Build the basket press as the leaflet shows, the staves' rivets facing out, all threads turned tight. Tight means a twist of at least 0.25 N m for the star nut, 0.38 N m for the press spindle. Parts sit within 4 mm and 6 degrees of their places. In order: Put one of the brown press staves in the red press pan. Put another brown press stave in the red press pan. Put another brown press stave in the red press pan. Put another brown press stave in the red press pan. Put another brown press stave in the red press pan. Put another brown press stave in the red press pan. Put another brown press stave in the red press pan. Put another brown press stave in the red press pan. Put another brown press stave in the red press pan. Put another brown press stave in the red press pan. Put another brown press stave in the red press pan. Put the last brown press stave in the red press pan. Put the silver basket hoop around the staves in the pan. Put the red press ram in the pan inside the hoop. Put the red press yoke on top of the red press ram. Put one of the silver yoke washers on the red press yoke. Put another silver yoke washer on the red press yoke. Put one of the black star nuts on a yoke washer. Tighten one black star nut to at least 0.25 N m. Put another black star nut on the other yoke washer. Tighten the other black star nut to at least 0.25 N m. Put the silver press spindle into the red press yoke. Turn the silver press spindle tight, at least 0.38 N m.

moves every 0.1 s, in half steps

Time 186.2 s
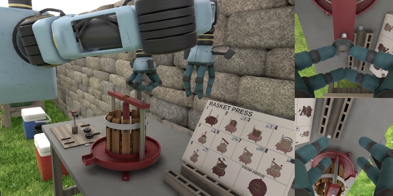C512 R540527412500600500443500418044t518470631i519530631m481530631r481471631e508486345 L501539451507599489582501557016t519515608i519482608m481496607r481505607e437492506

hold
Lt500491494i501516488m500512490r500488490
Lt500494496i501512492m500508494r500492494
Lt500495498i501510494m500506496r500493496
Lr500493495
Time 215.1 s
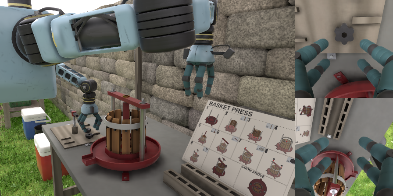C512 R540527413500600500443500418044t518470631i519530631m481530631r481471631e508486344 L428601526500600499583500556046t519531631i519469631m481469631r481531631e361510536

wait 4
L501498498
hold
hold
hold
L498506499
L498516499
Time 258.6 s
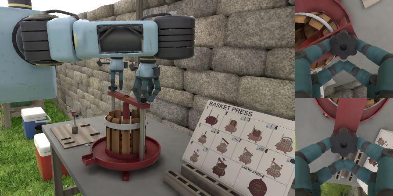C512 R502543451500600499571500570025t519480630i519521630m481505624r481495624e515491376 L466543507500600500495500600026t519521630i519479631m481495625r481505625e396499537

R481498489503636499500t500528486i500458473m500478485r500522484 L495498476500634500500e508492498
R477498492503646499500t500528485i500458472m500477483r500523483 L491498476501644498500
R475498495500650500500m500477484 L487498479501650498500
R477498501500652500500t500528486i500458473r500523484 L482498483501650498500
R478498506500652500500e498490515 L480498486502652501500
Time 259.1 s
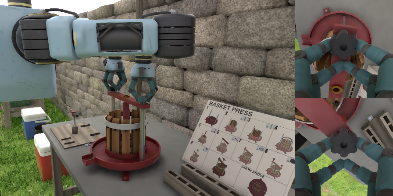C512 R497543450500600500598500479024t519480629i519521630m481505624r481495625e515490376 L464543503500600499581500559026t519521630i519479631m481495625r481505625e396498537

R480498511500652500500i500457472m500477483r500523483 L477498492502650501500
R483498513502652501500 L477498496500652500500
R487498518503652499500 L477498501500650500500
R491498520501652498500 L478498506501652498500e479492504
R495498520501652498500 L481498510501650498500
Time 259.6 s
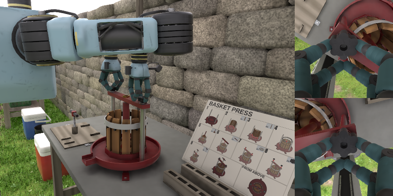C512 R494543453500600500529500404024t519480630i519521630m481505624r481495625e514489380 L460544503500600500591500458026t519520630i519479631m481495625r481505625e393498538

R502498522500652500500 L483498513501650498500
R507498520500650500500e496486519 L487498518500650500500
R511498518501650498500e496488519 L491498520500652500500t500477490i499538478m500519488r500481488
R514498515501650498500e497488514 L497498521500652500500
R518498513501652498500 L502498522500650500500
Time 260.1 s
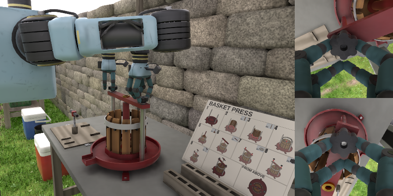C512 R495543458500600499431500428024t519480629i519521630m481505624r481495625e514487384 L457544507500600500508500400026t518521630i519479631m481495625r481505625e389498539

R521496507501652498500 L507498520500650500500
R523496504501652498500 L511498518500650500500
R524496498501650498500 L514498515500652500500t500476489i499538477
R523496492501650498500 L518496513500652500500
R523496488501650498500 L521496507498652499500i499539477m500520487r500480487e518496496
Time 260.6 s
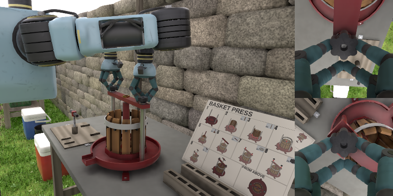C512 R499544459500600500403500526024t519480629i519521630m481505624r481495625e514486384 L459544511500600500417500445025t518521630i519479631m481495625r481505625e389498539

R518496485500642500500 L521498503498642499500e514494499
R514496483500628500500e501492487 L519498499500626500500t500475489i499539476r500479486
R511496485500596500500e499492493 L514496496501596498500i499540476m500521486
R506496490500558500500 L509496496500558500500i499540475
Li499540475
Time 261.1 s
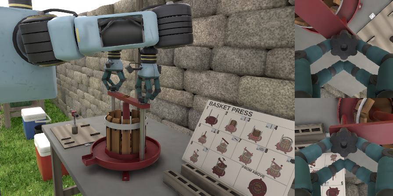C512 R502544457500600500452500588024t519480629i519521630m481505624r481495625e514485381 L462544512500600500402500522025t518521630i519479631m481495625r481505625e391497538

Rt500527487i500458472m500478484r500523484 Lt500477490i499537478m500518488r500482488
Lt500483493i498529485m500511494r500489494
Lt500489497i498520491m500502499r500497499
Rt500521491i500466482m500482489r500518489 Lt500492498i499515495m500501500r500499500
Rt500507498i500487496m500494497r500506497 Lt500497499i500505498
Rt500499500i500501500m500501500r500499500 Lt500500499i500499500m500500499r500500499
Rt500497500i500503500m500503500r500497500 Lt500502500i500497500m500498500r500502500
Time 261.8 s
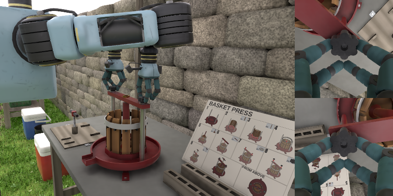C512 R503543457500600500456500590027t519478630i519522631m481506625r481494625e514484381 L463544511500600500403500526029t518523630i519478631m481493626r481507626e392497538

R499498497t500496500i500504500m500504500r500496500 Lt500504500i500496500m500496500r500504500
Rt500489501i500509500m500517504r500483504 Lt500510501i500490500m500483504r500518504
Rt499489501i500510500m500519505r500480505 Lt500511501i500492500m500481504r500520504
Rt499495501i500506500m500518505r500482505 Lt500504501i500495500m500483504r500518504
Ri500501500r500489502 Lt500499500m500489502r500511502
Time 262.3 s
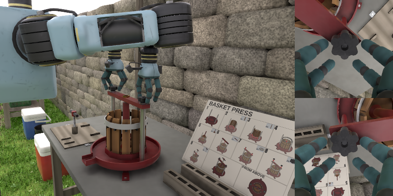C512 R503543457500600500455500590049t518467631i519532631m481524630r481475630e514484381 L463543511500600500403500526049t518534631i519469631m481475630r481525630e392497538

Rm500507501r500494501
R498498499500494500500 L497500498500494500500
R496498502500468500500r500498500 L494500499500468500500m500498500r500502500
R492500507500436500500 L488500500500436500500
R487500511500400500500 L483498497500400500500
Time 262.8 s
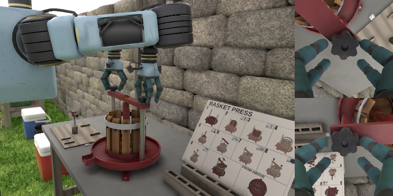C512 R502543457500600500443500582047t518468631i519532631m481531631r481469631e514485382 L462544511500600500401500511047t518531631i519469631m481469631r481531631e391497538

R481500512500374500500 L478498494500374500500
R477498508500360500500 L478498490500360500500
R475498504500352500500 L478498485500354500500
R475498500500350500500 L483498481500350500500
R477500496500350500500e500502504 L485498478500350500500
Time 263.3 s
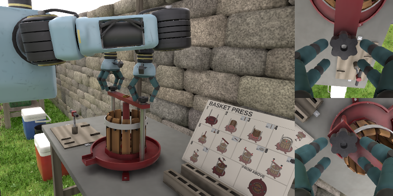C512 R498543459500600500400500501047t518468631i519532631m481531631r481469631e514486384 L458543510500600500433500426047t518531631i519469631m481469631r481531631e388497539

R478500490500350500500 L491500476500348500500
R478500485500350500500 L495500476500350500500
R480498482500350500500 L500500475500350500500
R484498479500350500500 L505498475500350500500
R491498476500350500500 L510498478500350500500
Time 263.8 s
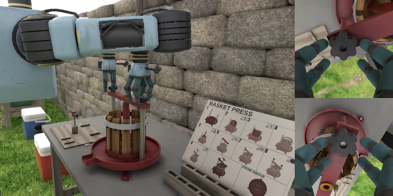C512 R494543457500600500450500413047t518468631i519532631m481531631r481469631e514487383 L458544505500600500532500405047t518531631i519469631m481469631r481531631e389498539

R496500475500350500500 L514498480500348500500e523498497
R500500475500350500500 L516498484500348500500e523496497
R505500475499350502500 L519498488500348500500e523496497
R508498477499348502500e502502476 L520498493500350500500
R512498479500348500500e501504482 L522500498500350500500
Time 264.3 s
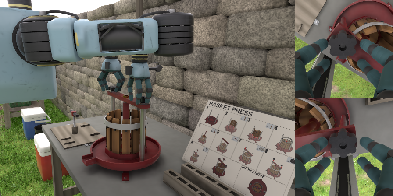C512 R495543452500600500552500414047t518468631i519532631m481531631r481469631e515489378 L461543503500600500598500482047t518531631i519469631m481469631r481531631e394498538

R516498484500348500500e501498482 L521500503500350500500
R519500488500350500500 L519500506500350500500
R523500492500350500500 L516500512500350500500
R523500497500350500500 L514498515500350500500
R521498503500350500500 L511498518500348500500
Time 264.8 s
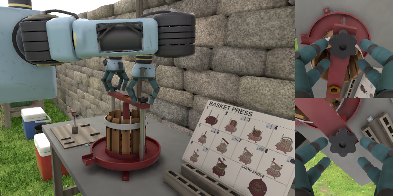C512 R499543450500600500600500504047t518468631i519532631m481531631r481469631e515490375 L465543504500600500564500577047t518531631i519469631m481469631r481531631e397498537

R519498506500352500500 L505498519500352500500
R516498509500366500500 L501500519500366500500
R511500509500386500500t500506500i500494500m500495500r500505500 L497500517500386500500t500494500i500506500m500505500r500494500
R508500507500424500500t500512500i500488500m500489500r500511500 L497498510500424500500t500488500i500512500m500512500r500488500
R502500504500458500500t500512500i500488500m500488500r500511500 Lt500488500i500512500
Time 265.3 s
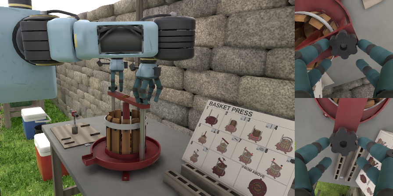C512 R502543452500600500561500579037t518474631i519527631m481527631r481473631e515491376 L466544508500600500481500598036t518526631i519473631m481473631r481527631e396498537

Rt500504499i500494499m500494499r500506499 L497498501501484498500t500496499i500506499m500506499r500494499
Rt500513495i500479492m500481493r500519493 Lt500487495i500521492m500519493r500481493
Rt500526487i500462479m500466481r500534481 Lt500476488i500537480m500533482r500467482
R499498497501504498500t500532483i500455470m500461473r500539473 L499498497500506500500t500480492i500531485m500524488r500475488
R497496494501526498500m500474482r500526482 L501498494500532500500t500488496i500521492m500503499r500497499
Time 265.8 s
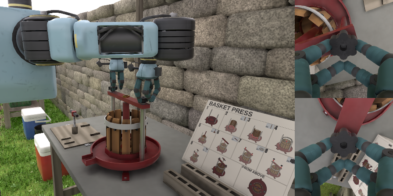C512 R502544452500600500555500583025t518480630i519521630m481505624r481495624e515491377 L466544508500600500474500597026t518520630i519478630m481495624r481505624e396499537

R494496490500552500500t500533483i500454469m500473481r500527481e499488497 L502498488500564500500
R491496488500580500500e499490497 L499498481502600501500
R488496489500602500500 L497498477502626501500t500486495i500524490m500506497r500494497
R485496489500614500500t500531484i500455470m500474481r500526481 L492498477502642501500t500487496i500523491m500505498r500496498
R483496490500620500500t500530485i500457472m500475482r500524482 L490498478500648500500t500485494i500526489m500507496r500493496
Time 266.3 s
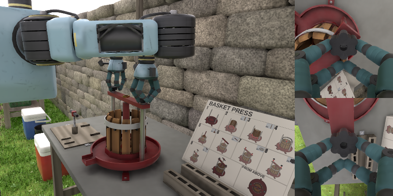C512 R500544451500600500590500544024t518480630i519521630m481505625r481495625e515490376 L466544505500600500540500592026t519521630i519478630m481494625r481506625e397498537

R481496494500622500500t500529486i500458474m500476484r500523484 L485498482500650500500t500482493i500530486m500511494r500489494
R481496496502622501500i500458475m500477485r500523485 L481498485500650500500t500479491i500534482m500515491r500485491
R481496501502622501500t501528487i500459475m500478485r500522485 L479498488500650500500t500477489i500538478m500518488r500482488e489494503
R482496504500622500500i500460476r500522486 L476498493500650500500t500474487i500541475m500521485r500479485
R483496506500622500500t500527488i500460477m500479486r500521486e498490515 L476496498500650500500t500473486i500542473m500522484r500478484
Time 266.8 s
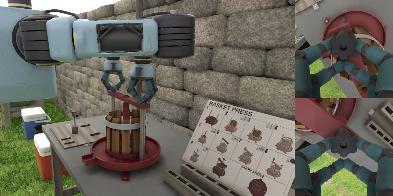C512 R496544450500600500593500462025t519480630i519521630m481505625r481495625e515490376 L462544502500600500599500510025t519520629i519479630m481495625r481505625e395498538

R483496509501622498500i500461478m500480487r500520487e498488515 L477496503501652498500m500523484r500477484
R487496511501622498500t500526488i500462478e498490515 L479496509501652498500i500543472
R489496512501620498500t500526489i500462479m500481488r500519488e498490515 L481496512501652498500
R492496514500620500500i500463479 L484496516500650500500
R496498516500620500500 L489496519500650500500
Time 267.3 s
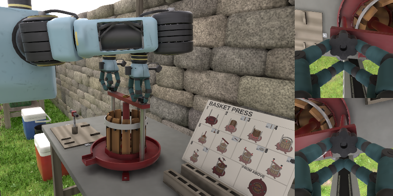C512 R494544453500600499533499406025t518479630i519521630m481505625r481495625e514488380 L458544504500600500557500418025t519520629i519479630m481495624r481505625e390498539

R497498517501620498500t501520493i500470486m500488494r500512494 L494496519500650500500
R500496516501620498500 L499496522501650498500t500473486i500543471m500523483r500477483
R504496516501620498500t501522491i500467483m500485491r500515491 L504496521499650497500e493496501
R508498514501620498500t500524490i500464481m500483489r500517489 L509496521499650497500e495494501
R511498513501620498500t500521492i500468485m500487493r500513493 L513496517498652499500t500472486m500524483r500476483e502492501
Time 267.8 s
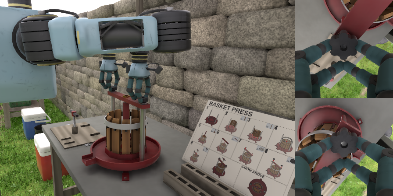C512 R494544457500600499451500413025t519480630i519521631m481505626r481495626e514487383 L457544509500600500457500410025t519520629i519479630m481495624r481505624e388498539

R513498510501620498500t500514496i500477491m500495498r500505498 L517496514500652500500i500543471
R516496509502620501500t500510498i500484495m500502501r500498501e498488508 L519496511500650500500
R516498504502618501500t500511497i500482494m500501500r500499500e499492506 L522496506500648500500
R517498503500608500500t501513496i500479493m500497499r500503499e499492506 L521496503500634500500
R513498501500592500500i500477491m500495497r500505497 L517496498500616500500
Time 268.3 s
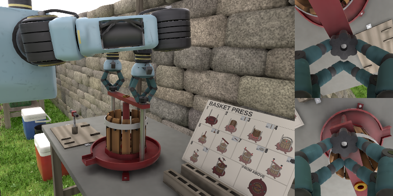C512 R497544459500600500403500476026t517479631i519522631m481507627r481493626e514486384 L461544512499600500400499491025t519520629i519479630m481495624r481505624e390497539

R509498500501564498500t501514495i500476490m500494497r500506497 L514496496498578499500
Rt501515495i500475490m500493497r500506497
R501498498t501516494i500473489m500493496r500507496
Ri500473489r500507497
R501498498500504500500t502516494 L500496496500504500500
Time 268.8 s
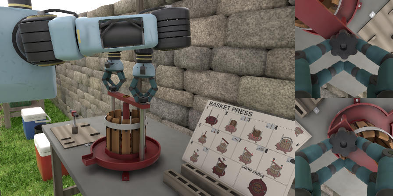C512 R498543459500600500400500502027t517479631i519523631m481506626r481494626e514486384 L463544512500600500403500524025t520520629i519479630m481495624r481505625e391497538

hold
hold
Rt501508497i500486495m500496498r500504498 Lt499485494i501525489m500513492r500487492
Rt499500500i500499500m500499500r500499500 Lt500501500i500501500m500499500r500499500
Rt500498500i500502500m500502500r500498500 Lt500502500i500498500m500498500r500502500
Rt500496500i500503500m500504500r500496500 Lt500503500i500496500m500497500r500504500
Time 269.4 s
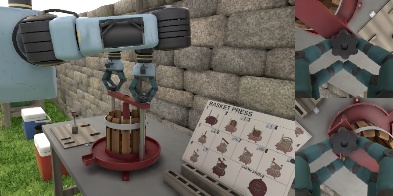C512 R499543460500600500400500503033t516477631i519526632m481507626r481492626e514486384 L463544512500600500403500525030t520523630i519477630m481492625r481507625e392497538

Rt501489500i500509499m500516502r500485502 Lt499509500i500490500m500485503r500516503
Rt501487500i500510499m500520504r500481504 Lt499511501i500489500m500481505r500519505
Rt502493500i500506500m500518504r500482504 Lt499508501m500482505r500518505
Rt502499500i500500499m500512503r500488503 Lt499502501i500498501m500487503r500513503
Rt501502500i500498500m500507501r500493501 Lt499499500
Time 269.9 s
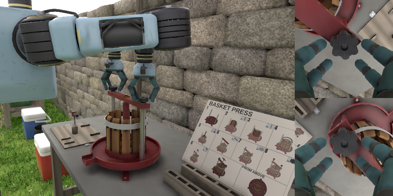C512 R499543459500600500400500504051t518467631i519534631m481529631r481472631e514486384 L463544511500600500403500525050t519533631i519467631m481472630r481528630e392497538

Rr500496501 Lm500495501r500505501
R498490496r500497500 L498490499t500499500i500501500
R498474496i500499500 L498474499
R503452490m500501500 L495454501500492500500t500497500i500506499m500505499r500494499
R514432480 L487438506500478500500t500486497i500523494m500523494r500477494
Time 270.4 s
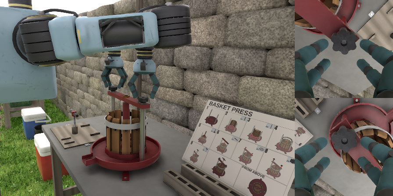C512 R499539459500600500400500504048t518468631i519532631m481531631r481468631e514485384 L462539512500600500403500523043t519530631i519471631m481471631r481528631e392496538

R534430453 L471448518501450503500t500494500i500508499m500508499r500492499
R564442417 L453474531500412504500t500483495i500523492m500523492r500478492
R587458384 L438504541499382506500t500505502i500490503m500490503r500510503
R601468367 L426524545496364507500t500507502m500488503r500512503
R604472361 L421536545496356507500i500485504
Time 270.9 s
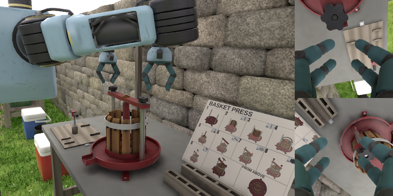C512 R514528440500600501400500504048t518468631i519532631m481532631r481468631e513483366 L452537519498600497410497456033t519526631i519476631m481477630r481523630e382495540

R602474360 L419542546496354507500
R592478375 L418548543494354506500
R573482401e476504429 L417552540493354505500
R548488433 L415554537492352502500
L415558537493352501500
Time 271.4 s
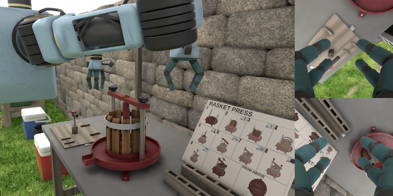C512 R529524419500600501400500504048t518468631i519532631m481532631r481468631e509485347 L436547528501600491493491401039t519528631i519472631m481472631r481528631e361497537

R509498484 L413558536493352501500
L414560534494354499500
L413560531495354497500
L414560529496354495500
L414560529497354494500e416478438
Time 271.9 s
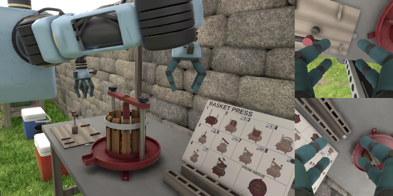C512 R530524418500600500400500504048t518468631i519532631m481532631r481468631e508485346 L419560535512599493582486444039t519528631i519472631m481472631r481528631e339493528

L416560530497354494500e429480439
L417560529498354492500e441482441
L417562529498356492500e454484448
L426554525499372493500
L443542518501398494500
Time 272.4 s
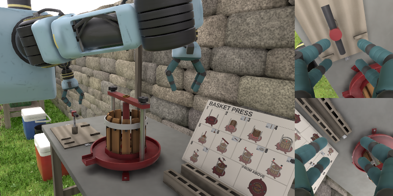C512 R530524418500600500400500504048t518468631i519532631m481532631r481468631e508485346 L403572542518598507591481537039t519528631i519472631m481472631r481528631e327489516

L462526510502432497500
L481514505501464498500
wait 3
L498498499
hold
hold
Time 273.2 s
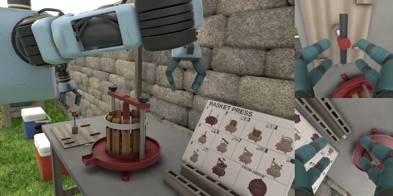C512 R530524418500600500400500504048t518468631i519532631m481532631r481468631e508485346 L399575543516598511580480556039t519528631i519472631m481472631r481528631e325488514

L498498499
R498500499
L496498500
hold
L498500499
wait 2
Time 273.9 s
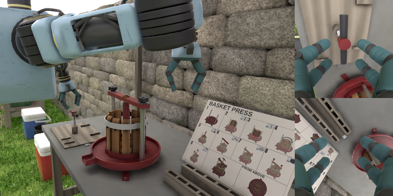C512 R530525418500600500400500504048t518468631i519532631m481532631r481468631e508485346 L399575543516598511580480556039t519528631i519472631m481472631r481528631e325488514

L501506498
L501516498
L504532500
L505544503
L507548504
